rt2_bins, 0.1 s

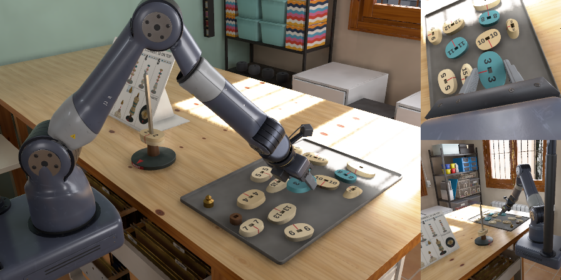R 581 -279 59, 64 0 -77, 1 -100 0, 58. Base. Camera -228 -888 647, 58 69 -43, 76 -65 -3

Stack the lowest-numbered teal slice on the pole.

0 124 143 140 128 128 139 133 128 128 128
